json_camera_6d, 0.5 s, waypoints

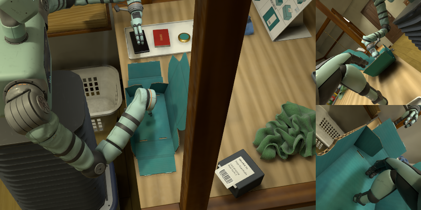R -29 7 1594, 17 59 79, -2 -80 60, 51, tips 13 5 104, 17 67 105, 3 70 105. L -83 -278 1676, 11 90 42, -19 -39 90, 81, tips 13 10 103, 18 -88 105, 3 -90 105. Base. Camera 2082, -1 -61 -79
{"right": {"position": [-0.029, 0.007, 1.594], "rotation": [-0.985, 0.116, 0.130, -0.016, -0.802, 0.597], "gripper": 0.051, "thumb": [0.013, 0.005, 0.104], "index": [0.017, 0.067, 0.105], "middle": [0.003, 0.070, 0.105]}, "left": {"position": [-0.083, -0.278, 1.676], "rotation": [-0.975, 0.182, -0.126, -0.190, -0.394, 0.899], "gripper": 0.081, "thumb": [0.013, 0.010, 0.103], "index": [0.018, -0.088, 0.105], "middle": [0.003, -0.090, 0.105]}, "base": [0.000, 0.000, 0.000]}

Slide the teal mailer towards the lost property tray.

{"right": {"position": [-0.034, -0.014, 1.621], "rotation": [-0.985, 0.123, 0.123, -0.027, -0.806, 0.591], "gripper": 0.037, "thumb": [0.014, 0.014, 0.104], "index": [0.019, 0.075, 0.105], "middle": [0.003, 0.070, 0.105]}, "left": {"position": [-0.089, -0.303, 1.696], "rotation": [-0.973, 0.189, -0.132, -0.198, -0.392, 0.898], "gripper": 0.081, "thumb": [0.013, 0.010, 0.103], "index": [0.018, -0.089, 0.104], "middle": [0.003, -0.089, 0.105]}, "base": [0.000, 0.000, 0.000]}
